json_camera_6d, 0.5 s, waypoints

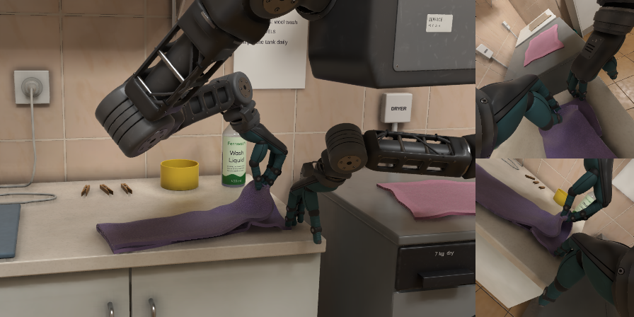R 136 146 1392, -5 97 24, -44 -24 87, 93, tips 15 -8 124, 20 98 127, 4 102 125, -12 103 121. L 61 58 1463, -12 98 17, -89 -3 -45, 1, tips 15 -30 124, 21 -46 124, 4 -48 126, -13 -47 121. Base. Camera 463, 3 -97 -22
{"right": {"position": [0.136, 0.146, 1.392], "rotation": [-0.899, 0.065, -0.434, -0.436, -0.236, 0.868], "gripper": 0.093, "thumb": [0.015, -0.008, 0.124], "index": [0.020, 0.098, 0.127], "middle": [0.004, 0.102, 0.125], "ring": [-0.012, 0.103, 0.121]}, "left": {"position": [0.061, 0.058, 1.463], "rotation": [0.437, 0.202, -0.876, -0.892, -0.029, -0.451], "gripper": 0.001, "thumb": [0.015, -0.030, 0.124], "index": [0.021, -0.046, 0.124], "middle": [0.004, -0.048, 0.126], "ring": [-0.013, -0.047, 0.121]}, "base": [0.000, 0.000, 0.000]}

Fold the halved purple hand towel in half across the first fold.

{"right": {"position": [0.152, 0.145, 1.406], "rotation": [-0.899, 0.069, -0.432, -0.436, -0.225, 0.872], "gripper": 0.096, "thumb": [0.015, -0.008, 0.124], "index": [0.020, 0.103, 0.125], "middle": [0.004, 0.102, 0.125], "ring": [-0.012, 0.102, 0.122]}, "left": {"position": [0.061, 0.057, 1.463], "rotation": [0.437, 0.203, -0.876, -0.892, -0.030, -0.452], "gripper": 0.000, "thumb": [0.021, -0.071, 0.104], "index": [0.017, -0.024, 0.112], "middle": [0.005, -0.035, 0.118], "ring": [-0.013, -0.047, 0.121]}, "base": [0.000, 0.000, 0.000]}
